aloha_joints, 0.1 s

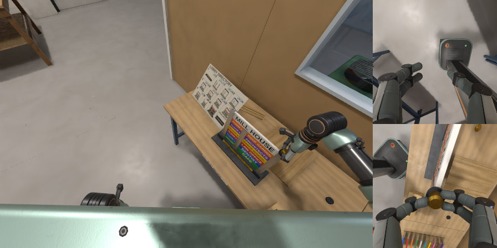R joints -8 54 112 53 -95 53, 384 -428 327, 0 0 -100, 82 -58 0, 19, tips 0 -18 129, 12 18 131, -12 17 131. L joints -52 4 139 1 -87 91, 152 251 241, 0 3 -100, -4 -100 -3, 49, tips 0 34 146, 12 -32 146, -12 -32 146. Torso joints 923. Base. Camera 122 -1 942, 55 1 -83, 2 -100 0
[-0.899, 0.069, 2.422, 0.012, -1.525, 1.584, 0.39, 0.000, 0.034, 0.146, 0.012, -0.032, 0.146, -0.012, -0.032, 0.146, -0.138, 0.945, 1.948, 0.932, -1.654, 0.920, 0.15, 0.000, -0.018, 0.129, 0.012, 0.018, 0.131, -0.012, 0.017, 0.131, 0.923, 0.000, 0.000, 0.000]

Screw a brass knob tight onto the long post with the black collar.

[-0.900, 0.071, 2.422, 0.013, -1.524, 1.585, 0.39, 0.000, 0.034, 0.146, 0.012, -0.033, 0.147, -0.012, -0.033, 0.147, -0.137, 0.948, 1.949, 0.936, -1.656, 1.087, 0.03, 0.000, -0.002, 0.120, 0.012, 0.003, 0.123, -0.012, 0.002, 0.123, 0.923, 0.000, 0.000, 0.000]
